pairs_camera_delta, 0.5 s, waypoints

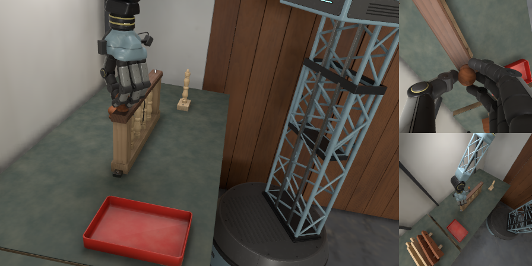R -207 -99 808, -13 87 48, 77 39 -50, 31, tips 0 -25 176, 30 14 175, 0 29 179, -30 13 175. Camera 571, 13 -86 -49

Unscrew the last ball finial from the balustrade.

position x=+4 y=+2 z=-1 rotation rx=+6.4 ry=-42.6 rz=-23.6 grip=-14 thumb thumb_x=+0 thumb_y=+5 thumb_z=-2 index index_x=+0 index_y=+1 index_z=+1 middle middle_x=+0 middle_y=-8 middle_z=-2 ring ring_x=+0 ring_y=+3 ring_z=+1
